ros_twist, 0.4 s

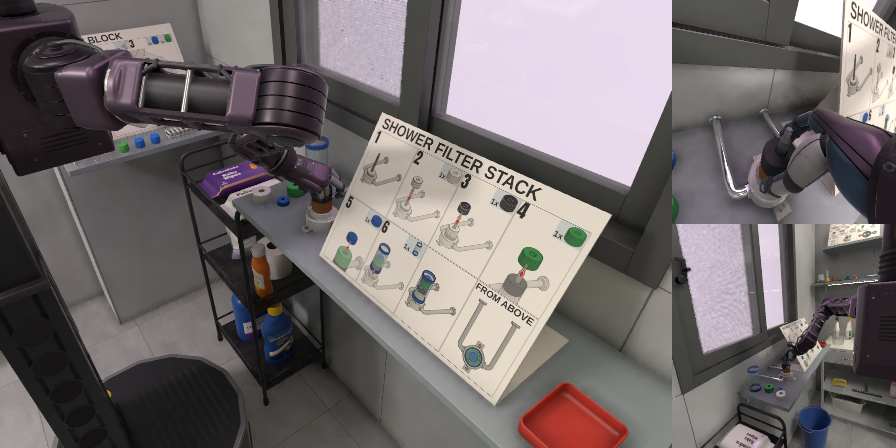R 455 -207 84, 37 24 -90, 63 -78 5, 59, tips 13 3 105, 20 74 106, 5 75 106, -8 34 56, -18 33 50. Base. Camera -27 -880 587, 50 64 -58, 79 -61 -1

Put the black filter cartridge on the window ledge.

twist: {linear: {x: 0.001, y: 0.001, z: 0.001}, angular: {x: 0.00, y: 0.00, z: 0.02}}
gripper: {position: 0.047}
thumb: {thumb_x: 0.000, thumb_y: 0.016, thumb_z: 0.000}
index: {index_x: 0.000, index_y: -0.016, index_z: 0.000}
middle: {middle_x: 0.000, middle_y: -0.020, middle_z: 0.000}
ring: {ring_x: 0.000, ring_y: 0.000, ring_z: 0.000}
little: {little_x: 0.000, little_y: 0.000, little_z: 0.000}
cmd_vel: {linear: {x: 0.000, y: 0.000}, angular: {z: 0.000}}
